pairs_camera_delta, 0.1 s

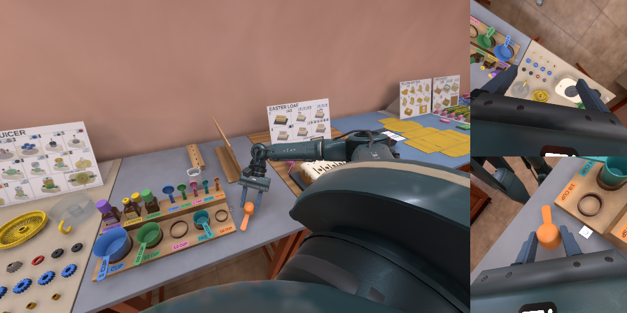R 54 187 591, -21 98 3, -93 -21 29, 43. L -505 130 105, 1 79 61, -77 39 -50, 110. Base. Head -40 38. Camera 568, 0 -79 -61

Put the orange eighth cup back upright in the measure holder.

R: position x=+2 y=-14 z=-11 rotation rx=+16.0 ry=+7.0 rz=-3.2 grip=-5 | L: position x=+0 y=+0 z=+0 | base forward=+0 left=+0 turn_left=+0.0 | head pan=+0.1 tilt=+0.0
